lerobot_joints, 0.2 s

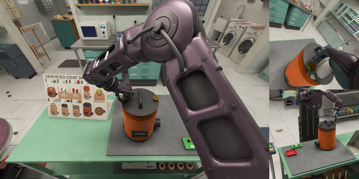R joints 126 -10 -136 86 115 -80 142, 493 12 281, 0 0 -100, 35 -94 0, 24, tips 12 19 104, 20 56 105, 5 56 105, -8 34 55, -18 33 50. Torso joints 745. Base. Camera 135 -7 654, 75 -6 -66, -8 -100 0
{"j1.pos": 126.5, "j2.pos": -10.3, "j3.pos": -135.8, "j4.pos": 85.5, "j5.pos": 114.9, "j6.pos": -80.4, "j7.pos": 142.1, "grip.pos": 30, "thumb_x.pos": 12.3, "thumb_y.pos": 19.4, "thumb_z.pos": 104.3, "index_x.pos": 19.8, "index_y.pos": 56.3, "index_z.pos": 105.4, "middle_x.pos": 4.9, "middle_y.pos": 55.8, "middle_z.pos": 105.3, "ring_x.pos": -8.0, "ring_y.pos": 33.9, "ring_z.pos": 55.0, "little_x.pos": -18.2, "little_y.pos": 32.5, "little_z.pos": 50.0, "t1.pos": 744.9, "forward.pos": 0.0, "left.pos": 0.0, "turn_left.pos": 0.0}

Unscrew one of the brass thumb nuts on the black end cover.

{"j1.pos": 126.4, "j2.pos": -11.2, "j3.pos": -136.4, "j4.pos": 84.0, "j5.pos": 117.0, "j6.pos": -81.1, "j7.pos": 142.9, "grip.pos": 6, "thumb_x.pos": 14.9, "thumb_y.pos": 42.5, "thumb_z.pos": 97.2, "index_x.pos": 18.3, "index_y.pos": 45.7, "index_z.pos": 102.3, "middle_x.pos": 4.9, "middle_y.pos": 45.2, "middle_z.pos": 101.2, "ring_x.pos": -8.0, "ring_y.pos": 33.9, "ring_z.pos": 53.0, "little_x.pos": -17.2, "little_y.pos": 32.5, "little_z.pos": 48.0, "t1.pos": 744.9, "forward.pos": 0.0, "left.pos": 0.0, "turn_left.pos": 0.0}
